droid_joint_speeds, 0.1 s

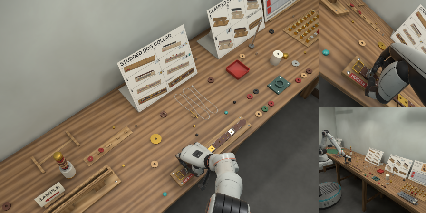R joints 61 15 130 56 44 -132, 393 -320 28, 3 0 -100, 100 6 3, 8, tips 25 45 155, 25 84 157, 9 64 90, -14 61 80, -32 60 73. Torso joints 513. Base. Camera 113 120 1361, 39 -36 -85, -68 -73 0

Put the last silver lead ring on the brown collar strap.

[0.00, 0.00, 0.00, 0.00, 0.00, 0.00, 1.00, -0.007, -0.024, 0.011, -0.002, 0.028, 0.012, 0.000, 0.000, 0.000, 0.000, 0.000, 0.000, 0.000, 0.000, 0.000, 0.000, 0.000, 0.000, 0.00]
